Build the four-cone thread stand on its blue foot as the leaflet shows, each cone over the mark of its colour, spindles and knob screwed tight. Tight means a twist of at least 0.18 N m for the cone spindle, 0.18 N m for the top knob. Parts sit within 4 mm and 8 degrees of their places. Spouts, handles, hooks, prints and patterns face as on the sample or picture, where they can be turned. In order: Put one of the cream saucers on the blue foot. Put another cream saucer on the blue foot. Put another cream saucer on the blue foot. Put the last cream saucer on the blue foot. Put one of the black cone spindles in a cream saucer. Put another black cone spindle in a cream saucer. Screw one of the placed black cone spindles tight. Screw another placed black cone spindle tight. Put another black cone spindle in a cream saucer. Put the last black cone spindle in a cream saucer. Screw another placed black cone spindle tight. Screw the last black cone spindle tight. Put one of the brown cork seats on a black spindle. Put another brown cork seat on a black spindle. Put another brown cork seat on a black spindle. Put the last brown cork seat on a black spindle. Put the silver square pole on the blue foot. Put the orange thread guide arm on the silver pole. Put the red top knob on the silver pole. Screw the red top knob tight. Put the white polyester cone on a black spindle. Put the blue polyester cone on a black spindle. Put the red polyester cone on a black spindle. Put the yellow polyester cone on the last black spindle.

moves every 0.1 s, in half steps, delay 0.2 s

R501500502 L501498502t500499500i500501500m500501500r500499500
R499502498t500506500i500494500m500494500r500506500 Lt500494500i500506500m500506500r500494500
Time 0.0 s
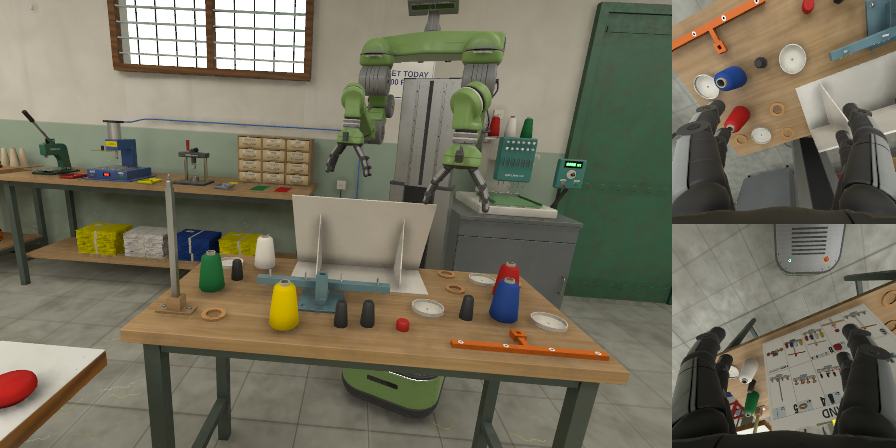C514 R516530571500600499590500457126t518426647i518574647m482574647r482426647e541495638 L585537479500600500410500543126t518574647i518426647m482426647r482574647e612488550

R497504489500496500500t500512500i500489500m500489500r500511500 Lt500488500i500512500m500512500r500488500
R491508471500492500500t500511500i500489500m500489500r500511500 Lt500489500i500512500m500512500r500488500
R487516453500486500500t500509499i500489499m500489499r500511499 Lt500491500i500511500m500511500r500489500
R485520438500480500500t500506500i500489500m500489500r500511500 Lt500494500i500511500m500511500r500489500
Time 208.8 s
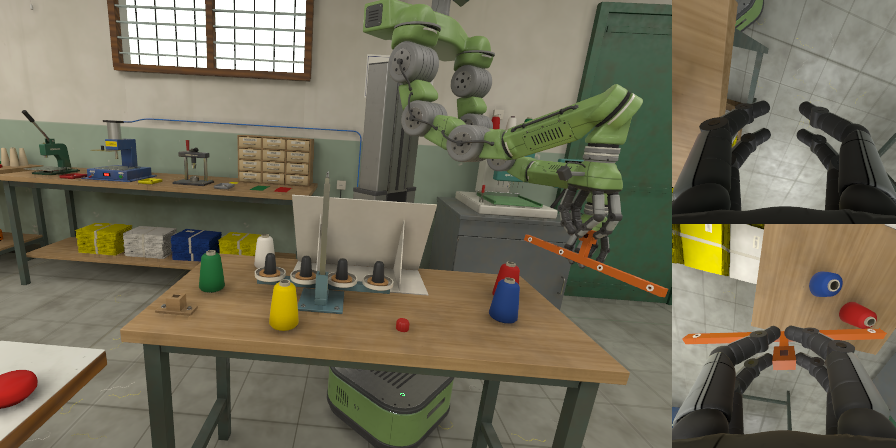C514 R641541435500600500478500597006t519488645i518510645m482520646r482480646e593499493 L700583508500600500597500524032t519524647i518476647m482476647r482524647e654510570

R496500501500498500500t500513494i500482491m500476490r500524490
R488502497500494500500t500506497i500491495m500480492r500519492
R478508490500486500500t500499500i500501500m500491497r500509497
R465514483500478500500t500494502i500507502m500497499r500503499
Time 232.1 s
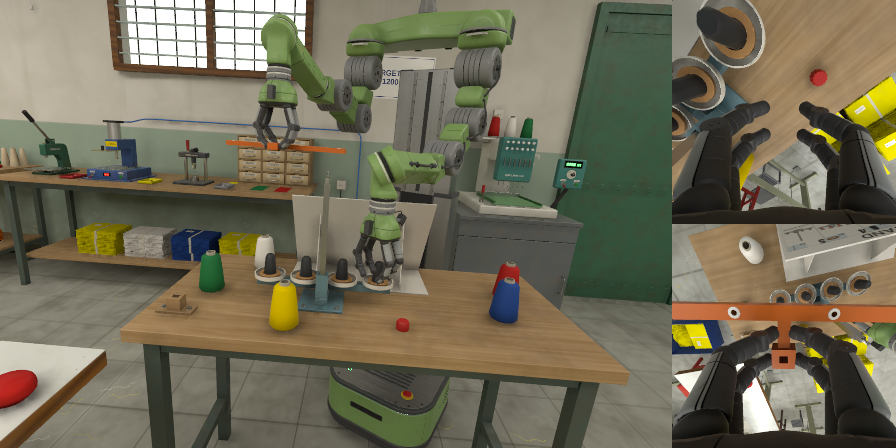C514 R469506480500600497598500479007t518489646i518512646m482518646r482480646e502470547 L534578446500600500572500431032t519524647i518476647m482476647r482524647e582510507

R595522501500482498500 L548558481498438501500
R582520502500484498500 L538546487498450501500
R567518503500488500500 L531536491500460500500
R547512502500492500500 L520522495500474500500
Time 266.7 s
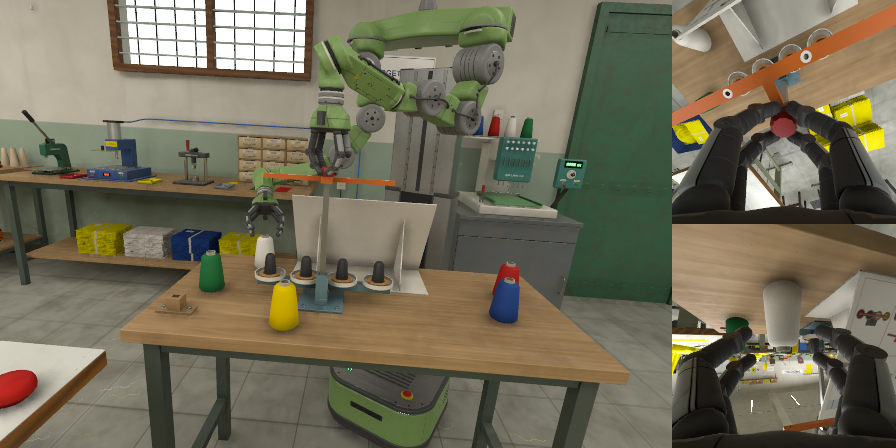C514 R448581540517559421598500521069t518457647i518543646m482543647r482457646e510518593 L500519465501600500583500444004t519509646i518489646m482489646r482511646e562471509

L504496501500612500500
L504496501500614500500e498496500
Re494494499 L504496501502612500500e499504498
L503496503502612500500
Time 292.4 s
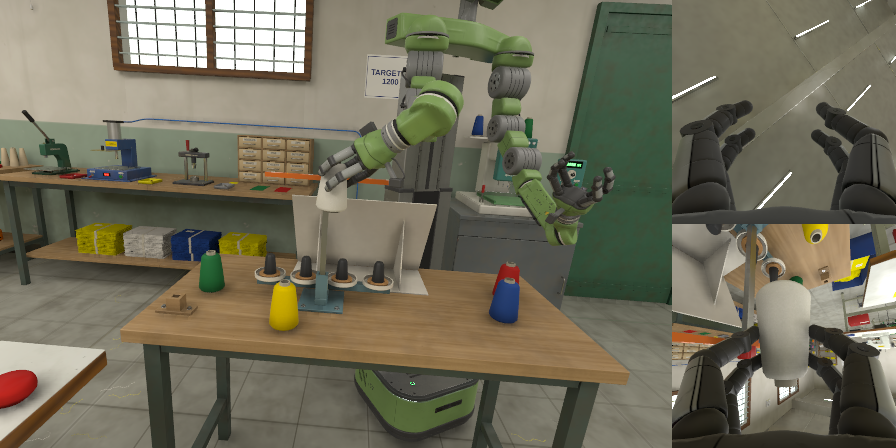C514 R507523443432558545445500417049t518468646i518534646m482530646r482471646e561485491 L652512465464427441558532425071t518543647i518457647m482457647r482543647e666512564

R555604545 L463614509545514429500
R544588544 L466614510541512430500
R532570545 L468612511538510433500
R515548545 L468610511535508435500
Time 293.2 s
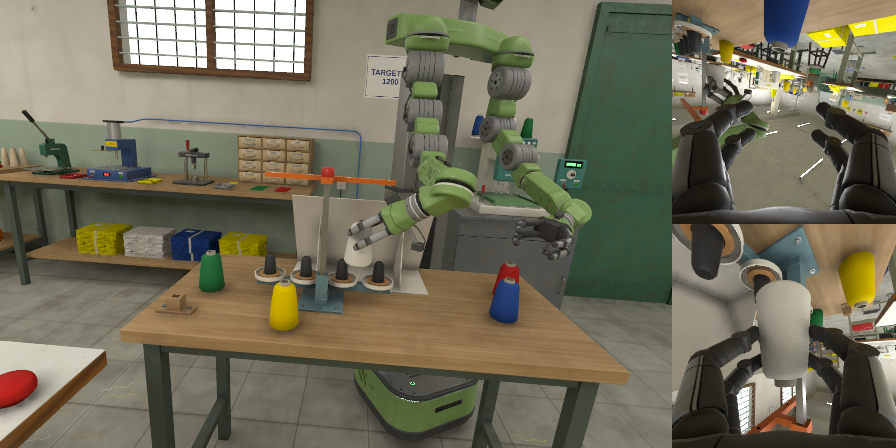C514 R523558459432559544445500417049t518468646i518534646m482530646r482471646e569507507 L635561467427525437567513427071t518543647i518457647m482457647r482543647e667509574

R468496570 L486550507512504468500
R476496552 L490536506509502480500
R485498533 L495522505505502487500
R494498515 L499510504504500493500
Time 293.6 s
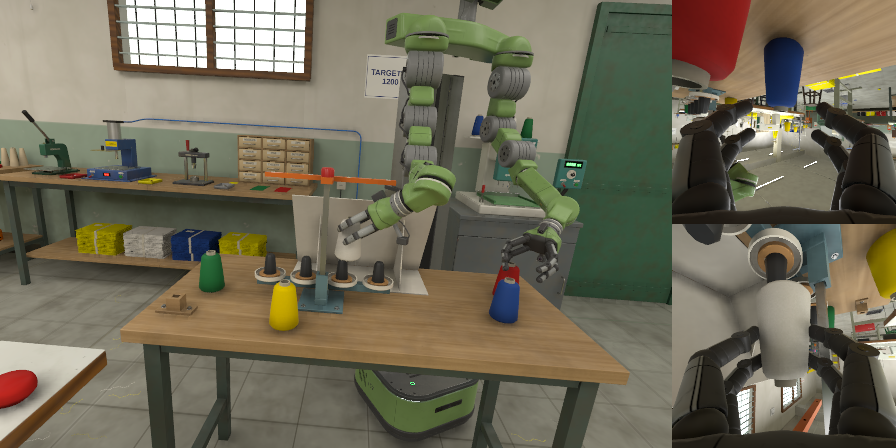C514 R516559473432559544445500416049t518468646i518534646m482530646r482471646e567515522 L631577469436553444567502426071t518543647i518457647m482457647r482543647e664507571

L501502502
R501498502
hold
hold
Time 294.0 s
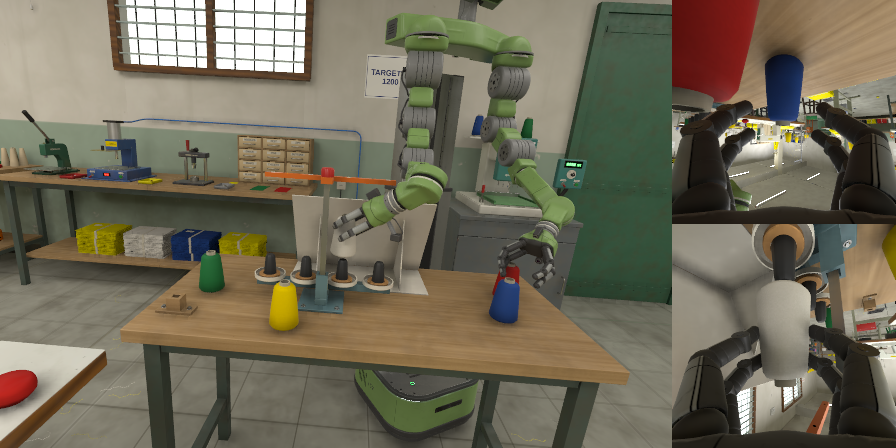C514 R514559477432559544445500416049t518468646i518534646m482530646r482471646e567517526 L630581469440559446567500426071t518543647i518457647m482457647r482543647e663506570

L494502499
L489510493
L481518485
L478522482
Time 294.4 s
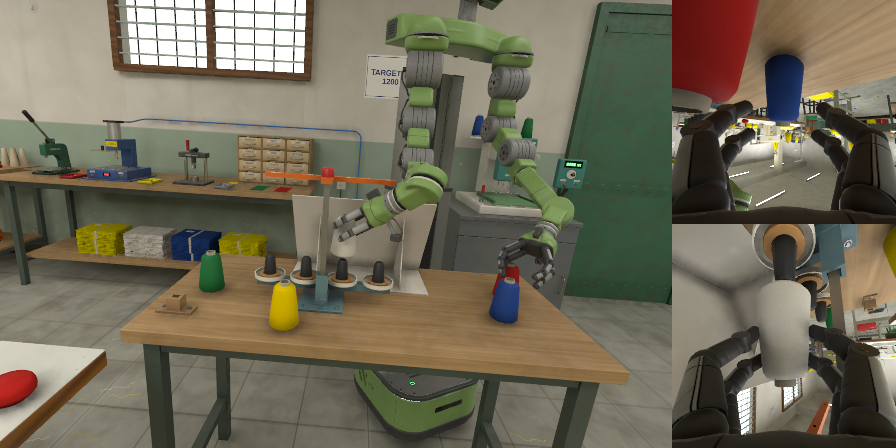C514 R514559478432559544445500416049t518468646i518534646m482530646r482471646e567517526 L629582468440559446567500426071t518543647i518457647m482457647r482543647e663506569

L476524480e491508469
Re500498500 L476524481e491516471
L477522484e490516475
Re500490498 L479516486e492506473
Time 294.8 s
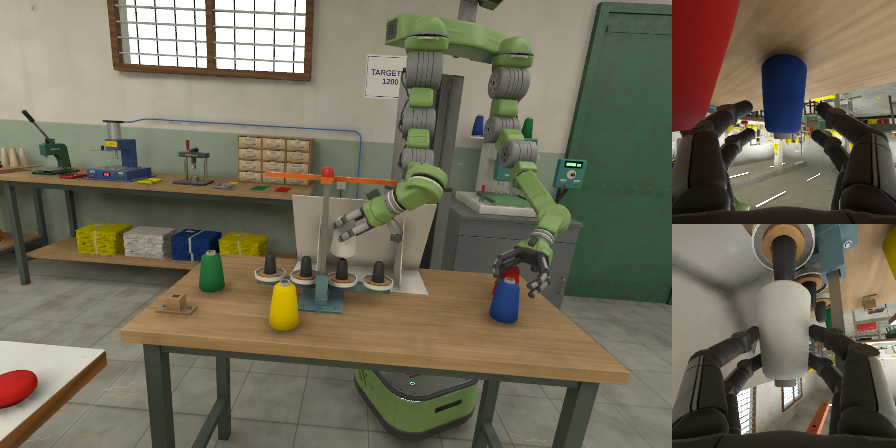C514 R514559477432559544445500416049t518468646i518534646m482530646r482471646e567518526 L624587464439559446567500425071t518543647i518457647m482457647r482543647e661508563

L484514492e493502478
L491506494e496498483
L498504500e499500489
Re500498498 L500498500e500500494
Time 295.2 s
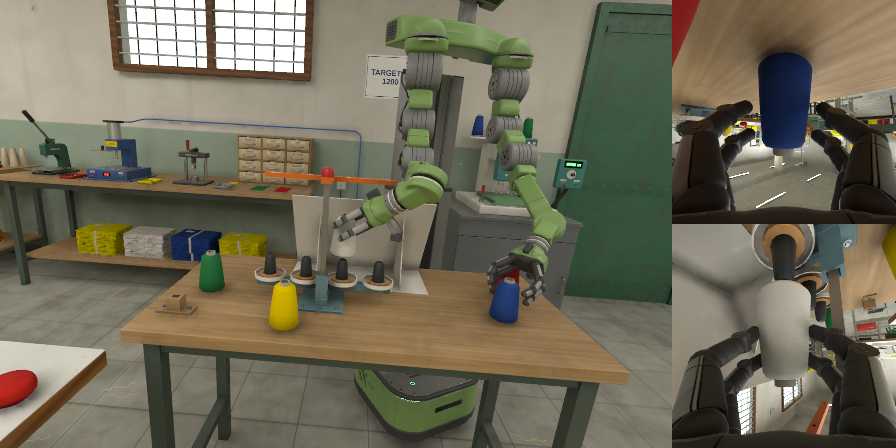C514 R514559477432559544445500416049t518468646i518534646m482530646r482471646e567517526 L621590461440559446567500425071t518543647i518457647m482457647r482543647e660509558

L500496502498502500500
hold
L501498502
hold
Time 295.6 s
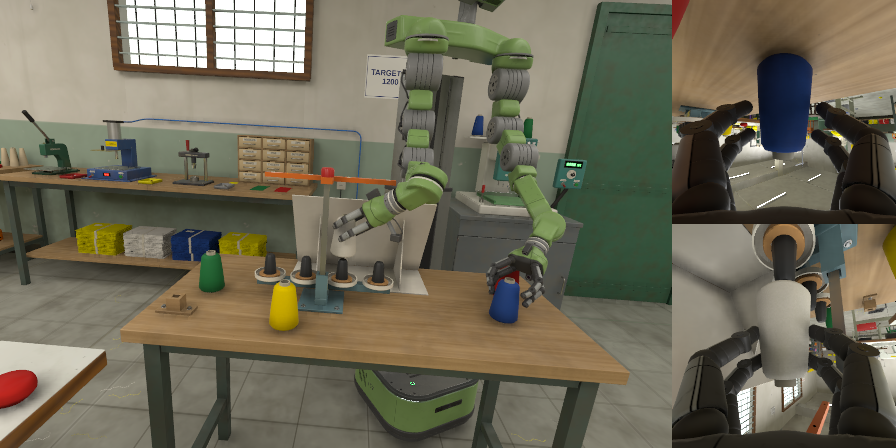C514 R514559477432559545445500416049t518468646i518534646m482530646r482471646e567517526 L621590461439558446566500425071t518543647i518457647m482457647r482543647e660509558

Lt500497500i500503500m500503500r500497500
R500502502499500498500 Lt500495500i500505500m500505500r500495500
R498508500495500495500 Lt500495500i500505500m500505500
R498516500 Lt500495500i500505500m500505500r500495500
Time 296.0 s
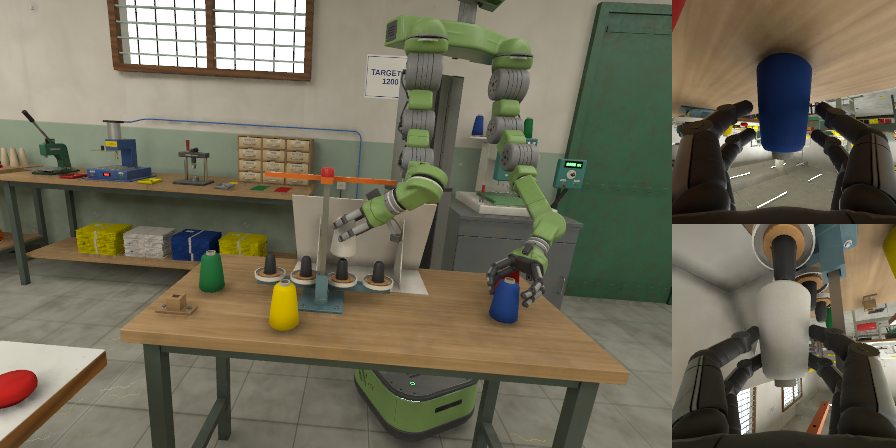C514 R514560477433559544445500416049t518468646i518534646m482530646r482471646e567517526 L621590461439558446566500425066t518541647i518459647m482459647r482541647e660509558

R500524502 Lt500495500i500505500m500505500r500495500
R501530504 Lt500495500i500505500m500505500r500495500
R501530502 Lt500495500i500505500m500505500r500495500
R501530502i501474492m501475492r501523493 Lt500495500i500505500m500505500r500495500
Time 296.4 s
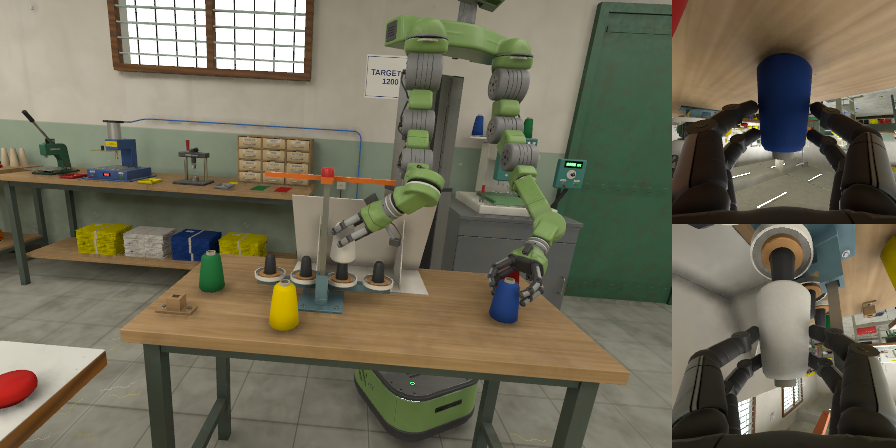C514 R514564477434561544445500417049t518468646i518534646m482530646r482471646e566517526 L621590461439558446566500425056t518536647i518464647m482464647r482536647e660509558

R501528502 Lt500500499i500499500m500505500r500495500
R501528502 Li500499500m500505500r500495500
R501526502i501474492m501475492r501523493 Lm500501500r500495500
R501522502i501474492m501475492r501523493 Lt500493499i500510498m500509498r500491498
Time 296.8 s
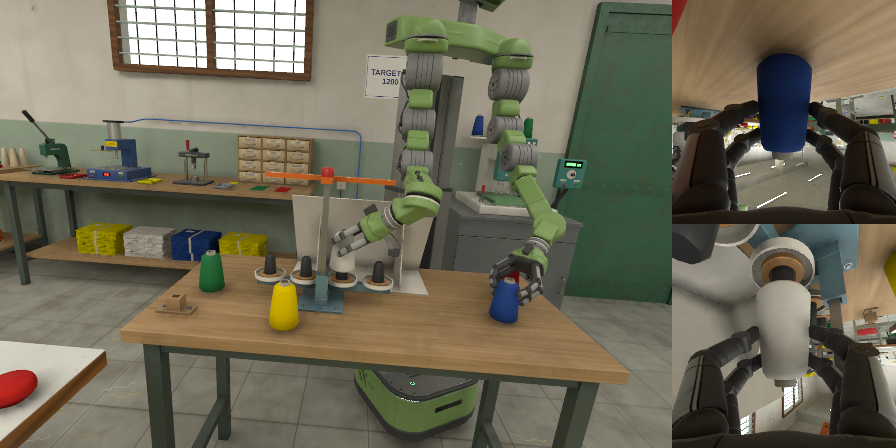C514 R514571477434561544445500417049t518468646i518533646m482530646r482471646e566519525 L621590461439558446566500425054t518534646i518464647m482469647r482531647e660509558

R501514504i501474492m501475492r501523493 Lt500486498i500520496m500519495r500482495
R501510502i501474492m501475492r501523493 Lt500481495i500528492m500527491r500474491
R501506502i501474492m501475492r501523493 Lt500482496i500526493
Ri501474492m501475492r501523493 Lm500525492
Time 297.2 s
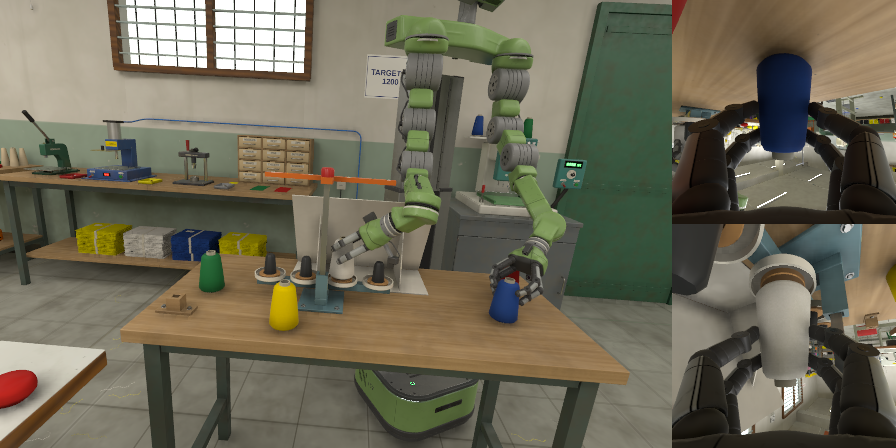C514 R514575477434561544445500417049t518468646i518533646m482530646r482471646e566519525 L621590461439559446566500425049t518532646i518467646m482470646r482529646e660509558

Ri501474492m501475492r501523493
Ri501474492m501475492r501523493
Ri501474492m501475492r501523493
Rt500513498i501480495m501481495r501518496
Rt500504499i500493499m500493499r500506499
Rt500499500i500501500m500501500r500499500
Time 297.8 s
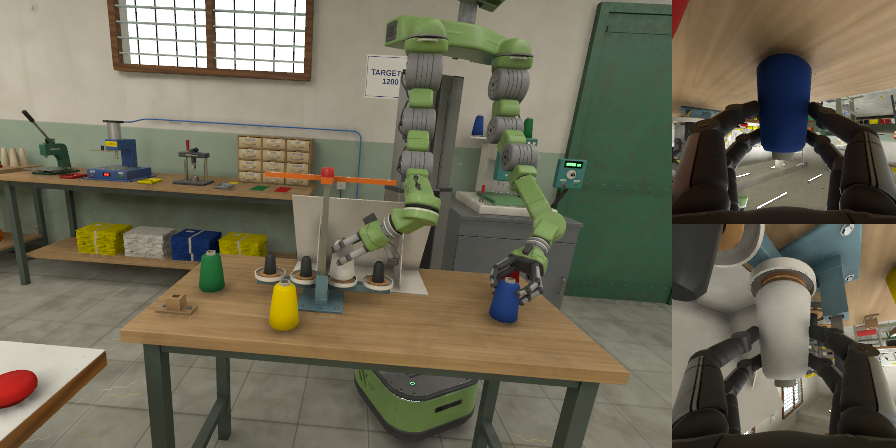C514 R514576477434561543445500416049t518468646i518533646m482530646r482471646e566519524 L621590461439559446566500425048t519531646i518467646m482471646r482528646e660509558

Rt500499500i500501500
Rt500499500i500502500m500502500r500499500
Rt500498500i500502500m500502500r500499500
Rt500494500i500505500m500507500r500493500
Rt500491500i500509500m500511500r500487500
Rt500493500i500507500
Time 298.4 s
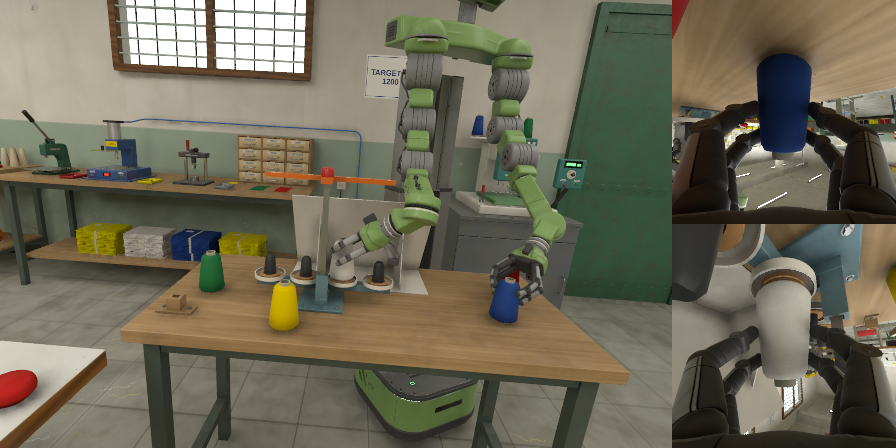C514 R514576477434561543445500416057t518464647i518537646m482534646r482468646e566519524 L621590461439559446566500425048t519531646i518467646m482471646r482528646e660509558

Ri500503500m500506500r500493500
Rm500502500r500498500
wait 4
R507494498 L500496502
R514486493 L500494502
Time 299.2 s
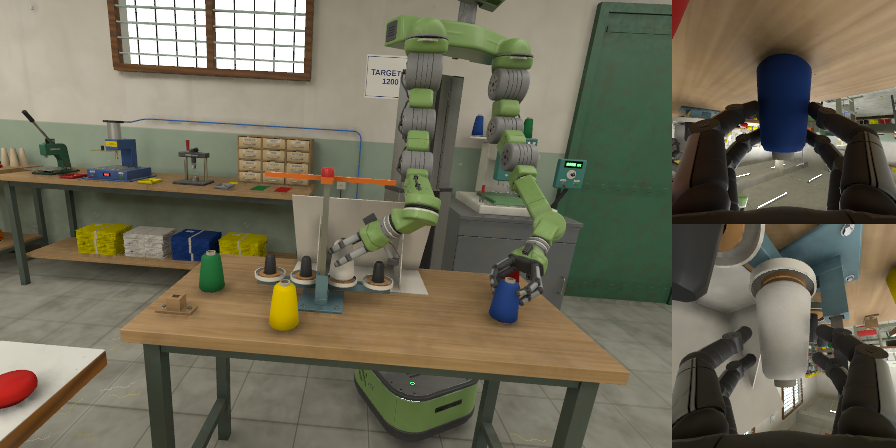C514 R514576477434561543445500416070t518457647i518543646m482543647r482457646e566519524 L621590461439559446566500425048t519531646i518467646m482471646r482528646e660509558

R527472484 L500492502
R538464479500498500500 L501486502
R549460479504494499500 L501482502
R554460483511486499500 L501480502
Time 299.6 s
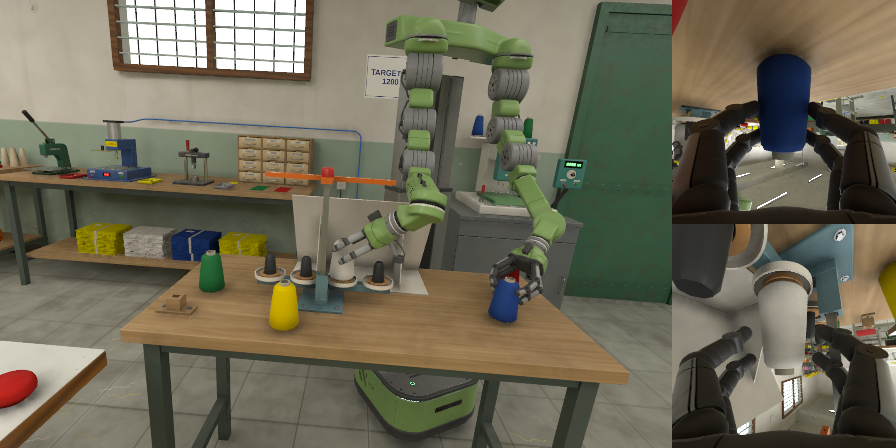C514 R519571473434561543445499416070t518457647i518543646m482543647r482457646e568518522 L621589461439559446566500425048t519531646i518467646m482471646r482528646e660509559

R565460490519470499500 L501478502
R574460494525456498500 L503474503
R587458499535444499500 L505478503
R597454502543434501500 L506480500
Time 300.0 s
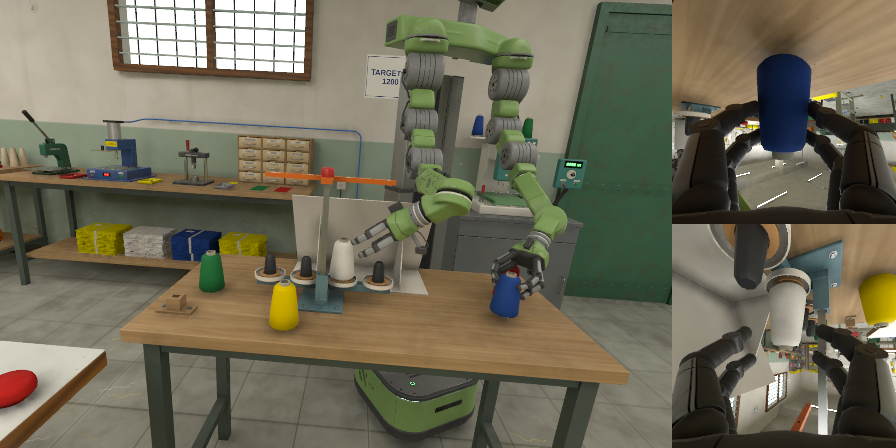C514 R531563470426557536463510408070t518457647i518543646m482543647r482457646e573516524 L621585461439559446566500425048t519531646i518467646m482471646r482528646e660508560

R602458505549430502500 L509486496
R599464509550430505500 L512488493
R594472512550428507500 L517490492500498500500
R589480514551428511500 L519490488
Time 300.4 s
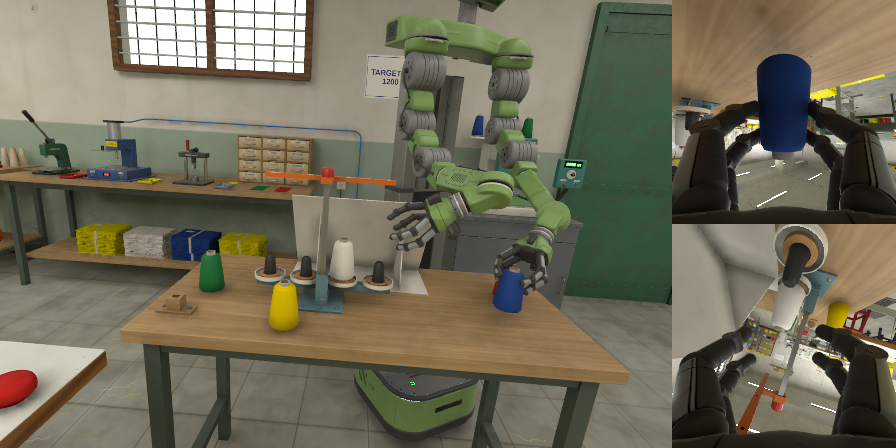C514 R551555470414548514509541409070t518457647i518543646m482543647r482457646e580515534 L623582460439558446566500425048t519531646i518467646m482471646r482528646e660507560

R584488519552430515500 L522492485500498500500
R576494526551430519500 L523494481500498500500
R567500529550432523500e488498557 L526496478500496500500
R560504532549432527500 L526498478500496498500
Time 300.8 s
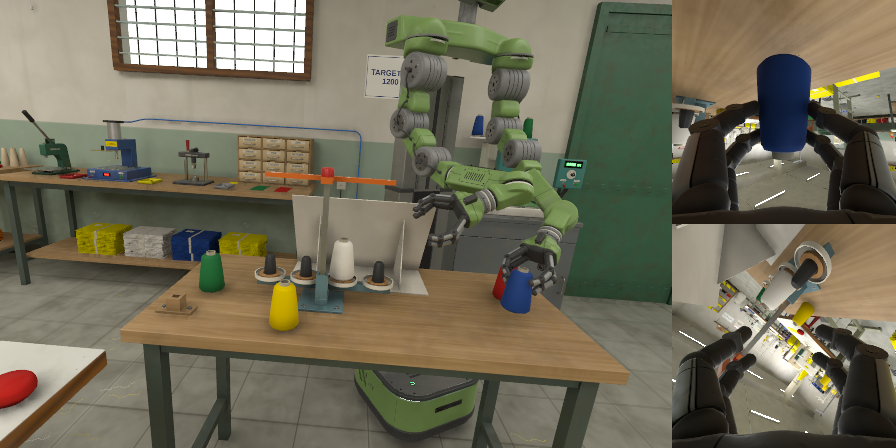C514 R569551473410540483542571444070t518457647i518543646m482543647r482457646e582516546 L627581456440558445567500426048t519531646i518467646m482471646r482528646e662506557

R555508535548432531500 L526498480500494498500t500482495m500524493e507500481
R553510536545432532500 L524500479500494500500
R550510538543432536500e474502529 L521500483500492500500e507510489
R548508537542434538500 L519498484498494500500
